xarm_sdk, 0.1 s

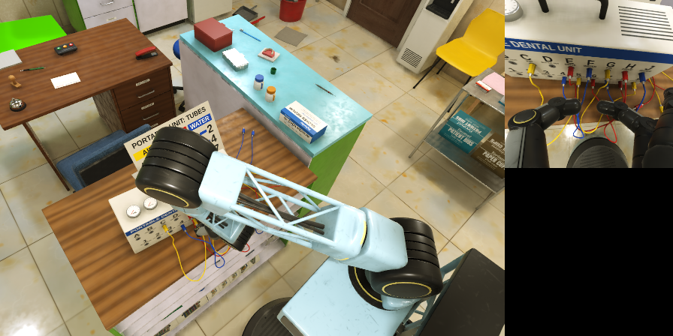R 584 83 181, 61 -15 -78, -18 -98 5, 24, tips 0 -24 158, 30 124 157, 0 23 160, -30 125 157. Base. Camera 147 449 1303, 36 -47 -80, -70 -71 9
arm.set_servo_cartesian([583.7, 82.5, 181.5, 176.1, -38.6, -8.0])
arm.set_gripper_position(133)
arm.move_thumb(0.0, -24.3, 157.7)
arm.move_index(30.3, 124.3, 157.0)
arm.move_middle(0.0, 22.9, 160.2)
arm.move_ring(-30.3, 124.9, 156.9)
base.move(0.0, 0.0, 0.0)

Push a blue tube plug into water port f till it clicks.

arm.set_servo_cartesian([590.4, 69.4, 150.0, 168.1, -45.0, -2.7])
arm.set_gripper_position(109)
arm.move_thumb(0.0, -21.4, 156.7)
arm.move_index(30.3, 122.4, 158.8)
arm.move_middle(0.0, 17.5, 157.7)
arm.move_ring(-30.3, 123.4, 157.9)
